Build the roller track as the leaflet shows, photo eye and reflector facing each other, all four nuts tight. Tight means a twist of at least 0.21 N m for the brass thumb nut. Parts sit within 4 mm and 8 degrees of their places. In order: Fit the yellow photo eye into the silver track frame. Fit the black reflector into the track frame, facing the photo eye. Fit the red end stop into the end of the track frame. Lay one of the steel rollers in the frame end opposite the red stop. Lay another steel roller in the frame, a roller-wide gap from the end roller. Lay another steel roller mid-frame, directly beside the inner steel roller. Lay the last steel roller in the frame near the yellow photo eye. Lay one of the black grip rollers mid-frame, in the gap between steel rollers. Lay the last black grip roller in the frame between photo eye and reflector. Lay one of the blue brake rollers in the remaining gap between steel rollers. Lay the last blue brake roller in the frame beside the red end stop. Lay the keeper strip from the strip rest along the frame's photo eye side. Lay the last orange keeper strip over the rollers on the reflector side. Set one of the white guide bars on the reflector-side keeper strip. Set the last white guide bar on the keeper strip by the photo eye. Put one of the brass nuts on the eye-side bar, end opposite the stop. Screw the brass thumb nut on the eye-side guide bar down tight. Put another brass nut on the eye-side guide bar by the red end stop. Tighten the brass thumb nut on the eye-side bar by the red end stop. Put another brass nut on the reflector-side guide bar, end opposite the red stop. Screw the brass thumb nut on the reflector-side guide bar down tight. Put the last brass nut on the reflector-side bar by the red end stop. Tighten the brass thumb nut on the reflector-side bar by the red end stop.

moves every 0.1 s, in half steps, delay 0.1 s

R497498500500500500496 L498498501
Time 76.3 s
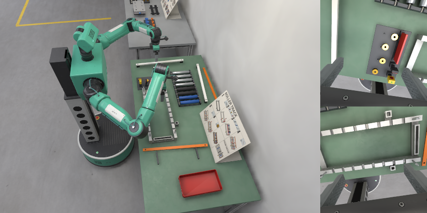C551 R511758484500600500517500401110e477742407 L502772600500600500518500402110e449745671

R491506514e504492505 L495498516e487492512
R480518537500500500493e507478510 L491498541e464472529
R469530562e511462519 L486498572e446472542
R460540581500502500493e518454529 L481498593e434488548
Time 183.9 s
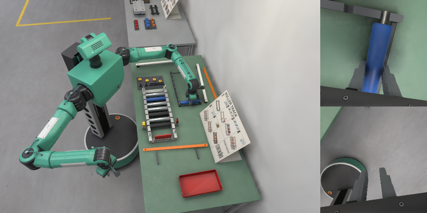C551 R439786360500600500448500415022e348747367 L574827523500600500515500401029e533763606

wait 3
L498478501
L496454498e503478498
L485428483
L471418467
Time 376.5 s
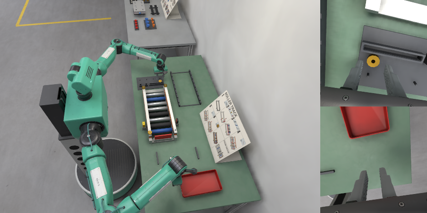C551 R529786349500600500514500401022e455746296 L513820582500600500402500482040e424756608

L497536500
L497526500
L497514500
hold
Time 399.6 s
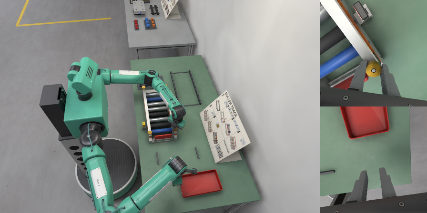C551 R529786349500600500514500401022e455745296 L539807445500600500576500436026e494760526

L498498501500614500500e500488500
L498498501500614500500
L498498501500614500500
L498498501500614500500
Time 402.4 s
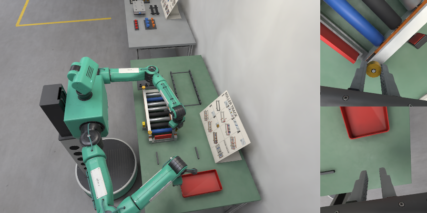C551 R529786349500600500514500401022e454745296 L539807445500600500576500565033e495751527

hold
hold
L500500503498468501500
L498500501498424501500e500500497
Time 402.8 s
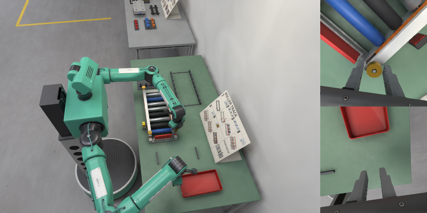C551 R529786349500600500514500401022e455745296 L539807445500600500574500567036e495752527

L498498501500394500500
L498496501502388499500
L497496502500388500500
L497498502500386500500
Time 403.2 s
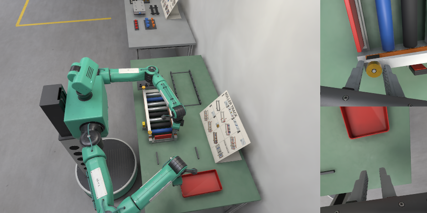C551 R529786349500600500514500401022e455746296 L539807445500600500510500600036e495752527

L497498502500386500500e501502494
L498498501502386499500
L498498501500386500500
L497500502500388500500e501508494
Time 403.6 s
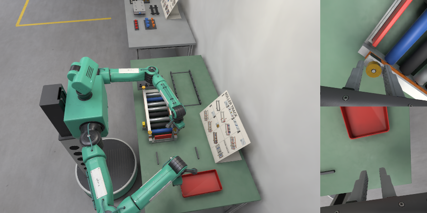C551 R529786349500600500514500401022e455745296 L539807445500600500434500575036e494753527

L497498502500388500500
L498498501500386500500
L498496501500386500500e501504492
L497498502500386500500
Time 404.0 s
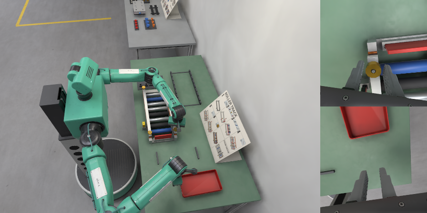C551 R529786349500600500514500401022e455745296 L539807445500600500400500493036e494755527

L497498502500386500500
L497500502500386500500e501506494
L498498501500386500500
L498496501500386500500
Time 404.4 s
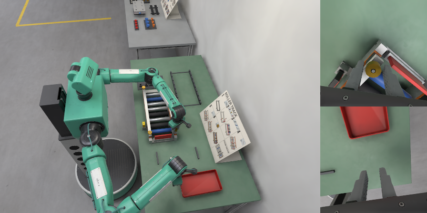C551 R529786349500600500514500401022e455746296 L539808445500600500437500422036e494756527

L498498501500386500500
L498498501500388500500e499506496
L497498502500388500500
L497498502500386500500
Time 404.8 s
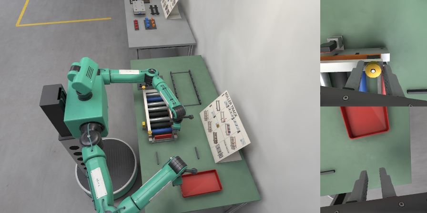C551 R529786349500600500514500401022e455745296 L539807445500600500513500401036e494757527

L497498502500386500500
L498498501500386500500e499506496
L498498501499386498500
L498498501499386498500
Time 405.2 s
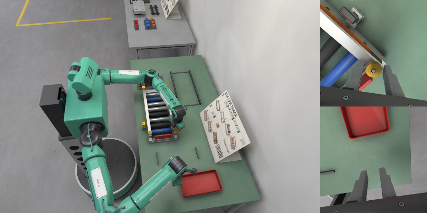C551 R529786349500600500514500401022e455745296 L539807445499600500575500434036e494759526

L497498502500388500500
L497498502500388500500e500510493
L498498501500418500500
L498498501500462500500
